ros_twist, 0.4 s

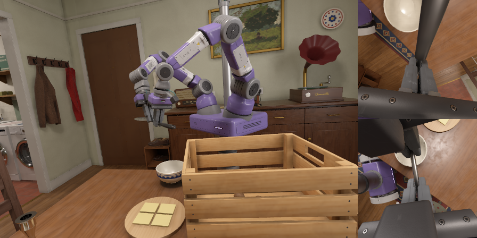R 500 9 283, 0 37 -93, 100 0 0, 8. L 500 81 273, 13 -26 -96, 99 0 13, 8. Camera 826 800 418, -51 -84 -17, -84 53 -9

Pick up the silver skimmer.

right_twist: {linear: {x: 0.000, y: 0.000, z: 0.000}, angular: {x: 0.00, y: 0.00, z: 0.00}}
right_gripper: {position: 0.040}
left_twist: {linear: {x: 0.000, y: 0.000, z: 0.000}, angular: {x: 0.00, y: 0.00, z: 0.00}}
left_gripper: {position: 0.000}
